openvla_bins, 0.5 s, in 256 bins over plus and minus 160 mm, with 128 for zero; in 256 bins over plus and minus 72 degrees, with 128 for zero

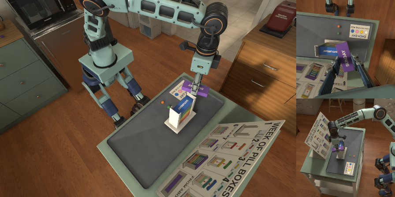R 201 -51 638, 8 57 82, 43 -76 49, 39. Camera 717, -9 -57 -82

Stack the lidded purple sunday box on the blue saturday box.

115 136 126 125 108 99 51
